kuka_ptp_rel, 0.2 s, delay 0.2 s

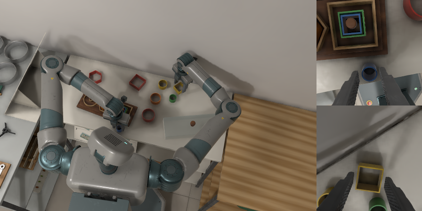R joints 80 38 -81 87 -98 92 -86, 675 -250 43, 0 0 -100, -72 -69 0, 62. L joints 94 21 -105 137 82 -78 106, 371 53 42, 0 0 -100, -17 -98 0, 42. Torso joints 641. Base. Camera -227 -184 1633, 43 2 -90, 14 -99 4

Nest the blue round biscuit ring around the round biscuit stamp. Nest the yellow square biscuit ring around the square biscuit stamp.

R: PTP_REL {A1 -0.06, A2 -0.05, A3 -0.02, A4 -0.11, A5 -0.06, A6 -0.07, A7 -0.05}
L: PTP_REL {A1 -0.11, A2 0.01, A3 -0.09, A4 -0.03, A5 -0.17, A6 0.01, A7 0.00}
